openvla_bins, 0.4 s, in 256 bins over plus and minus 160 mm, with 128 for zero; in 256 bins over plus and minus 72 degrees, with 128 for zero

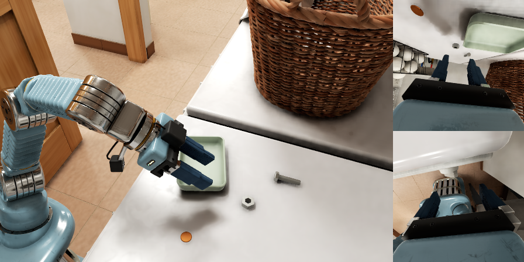R -345 380 510, 1 70 71, -38 66 -65, 94. L 14 71 614, 77 50 40, 10 -71 70, 46. Camera 1489, -1 -70 -71

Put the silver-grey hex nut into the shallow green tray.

128 128 128 128 128 128 255 163 140 120 128 128 125 124
